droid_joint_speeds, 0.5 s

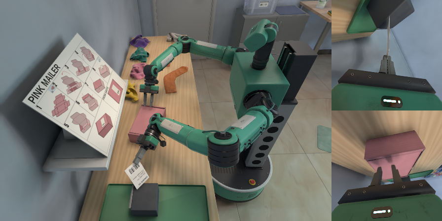R joints 96 23 -96 84 -70 54 -25, 668 49 913, 10 58 -81, -99 16 0, 28. L joints 120 50 -133 106 37 -103 -100, 649 493 982, 41 87 -28, -64 49 60, 0. Torso joints 497. Base. Camera 448 938 1734, 9 -71 -70, -100 -7 -5

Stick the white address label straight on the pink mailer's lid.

[0.00, 0.00, 0.00, 0.00, 0.00, 0.00, 0.00, 0.74, -0.17, 0.28, 0.30, 0.33, -0.46, 0.36, -0.40, 1.00, 0.002, 0.000, 0.000, 0.000]
